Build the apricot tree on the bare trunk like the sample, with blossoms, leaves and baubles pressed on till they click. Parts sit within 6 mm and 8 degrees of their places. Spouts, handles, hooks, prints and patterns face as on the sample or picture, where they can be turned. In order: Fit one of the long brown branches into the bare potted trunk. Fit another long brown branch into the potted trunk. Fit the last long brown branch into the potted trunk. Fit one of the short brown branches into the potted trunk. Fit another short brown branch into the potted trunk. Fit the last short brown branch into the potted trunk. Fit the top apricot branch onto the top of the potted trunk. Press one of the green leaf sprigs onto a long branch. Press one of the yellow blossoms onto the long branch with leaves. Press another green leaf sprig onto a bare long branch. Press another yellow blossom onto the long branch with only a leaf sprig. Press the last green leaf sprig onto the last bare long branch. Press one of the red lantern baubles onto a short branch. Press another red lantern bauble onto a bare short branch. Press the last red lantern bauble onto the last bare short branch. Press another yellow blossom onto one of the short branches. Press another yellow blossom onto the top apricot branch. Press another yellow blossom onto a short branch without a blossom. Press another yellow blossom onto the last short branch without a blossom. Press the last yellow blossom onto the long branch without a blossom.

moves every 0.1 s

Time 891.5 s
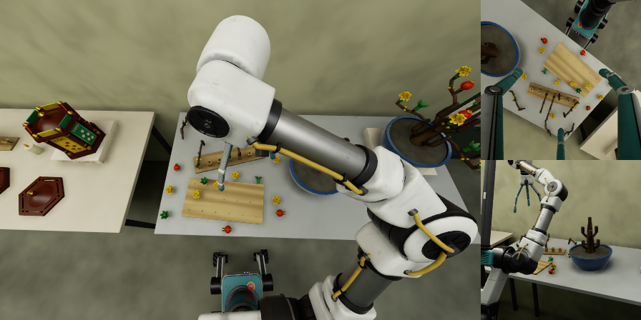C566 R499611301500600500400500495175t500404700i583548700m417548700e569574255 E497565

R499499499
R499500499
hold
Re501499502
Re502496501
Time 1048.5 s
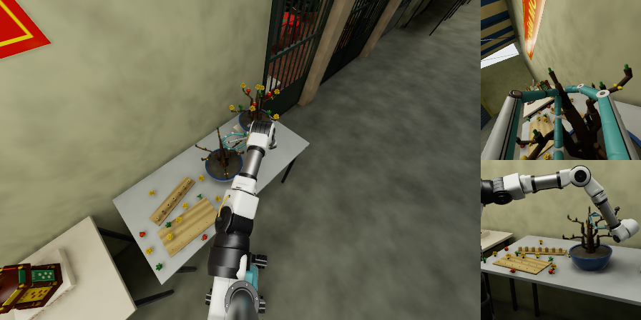C559 R475711409405498470481583553013t500488697i516507700m491498696e523643371 E417558

R509495501t500497501i500501500m495507502e500510501
Rt500495502i499501500m495507503e500509501
R501498498t500495502i499501500m496507503
Rm497504501
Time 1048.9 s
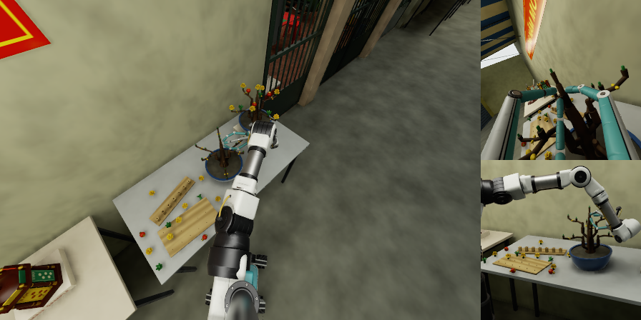C559 R477710410405498470481583553021t500483699i516508700m486507699e524643371 E417558

Ri500501500m498503501
Rt500499500
hold
hold
R499497498
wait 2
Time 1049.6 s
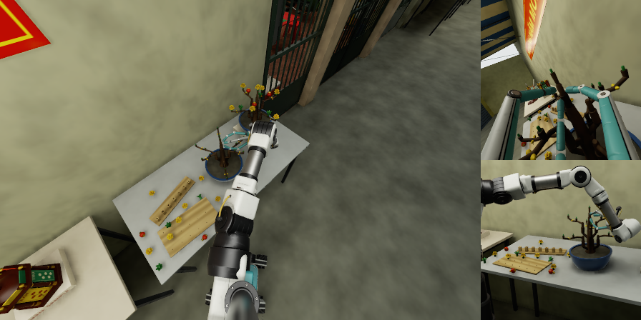C559 R477710410405498470481583553024t500482699i516509700m484509700e525643370 E417558

hold
R501492498
R503485499t500497500i502501500m498501500
R504475499t500492500i507504500m493504500
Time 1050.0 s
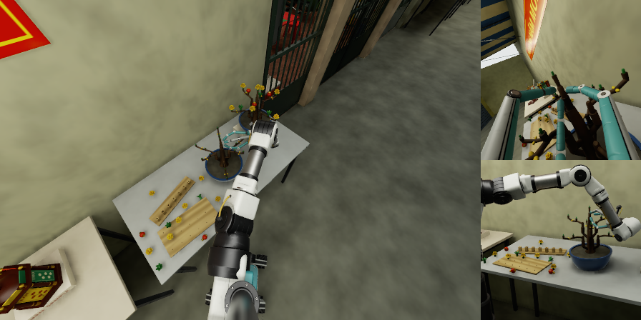C559 R478708410405498470481583553026t500480699i517510700m483509700e525642370 E417558

R505466498t500488500i510506500m490506500
R504458488
R503453477
R502455462
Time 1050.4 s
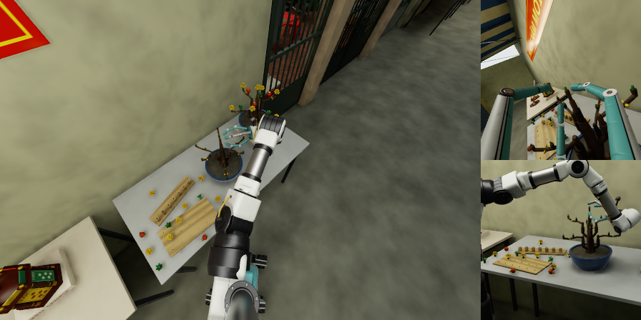C559 R479694406404498471482583553048t500470699i526515700m474515700e530630365 E417558

R502461452
R502475445e515463476
R502489444
R502507451
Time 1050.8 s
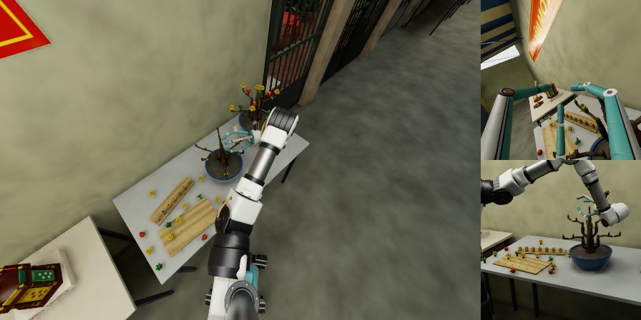C558 R480687389404498471482583553048t500469699i526515700m474515700e536614356 E417558

R502520463
R501526476
R500523486
R499514492
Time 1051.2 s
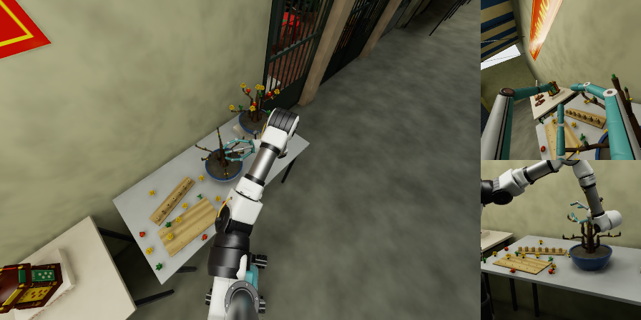C558 R481694381404497471481583553048t500469699i526515700m474515700e537615356 E417558

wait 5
R499499499
hold
R499500499
hold
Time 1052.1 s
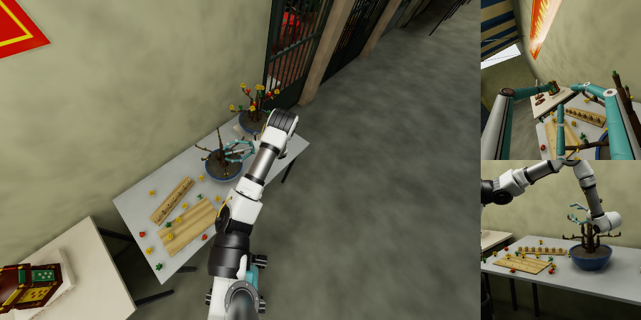C558 R481695381405498470481583553048t500469699i526515700m474515700e537616357 E417558

hold
hold
R499498499
R499494499e489501508
R499487499e479493513
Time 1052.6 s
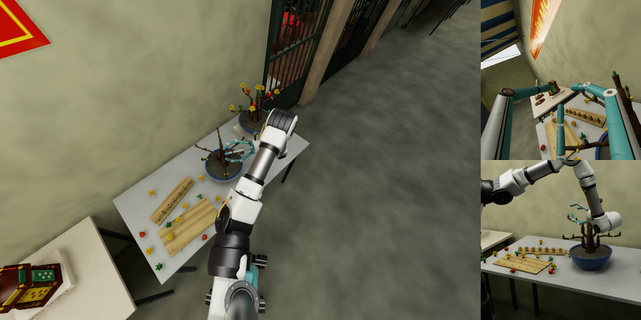C558 R481695381405498470481583553048t500469699i526515700m474515700e536616357 E417558

R499478499e470484517
R499470499e469478516
R499468498e473478514
R499469498e478479512
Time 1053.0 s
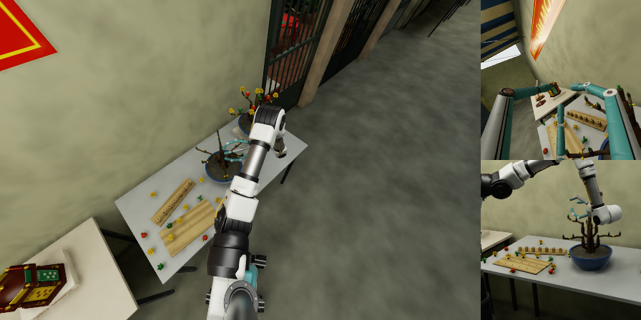C559 R480694381405498470482583553048t500469699i526515700m474515700e526616361 E417558

R499471498e481481511
R499472499e482482511
R499472499e483482510
R499474499e488484509
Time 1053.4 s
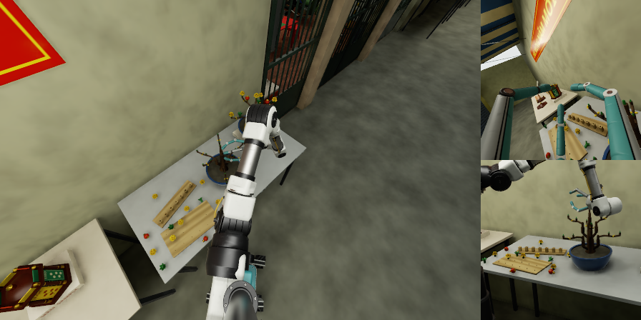C559 R479694381405498470482583553048t500469699i526515700m474515700e519616364 E417558

R499481498e494489508
hold
hold
hold
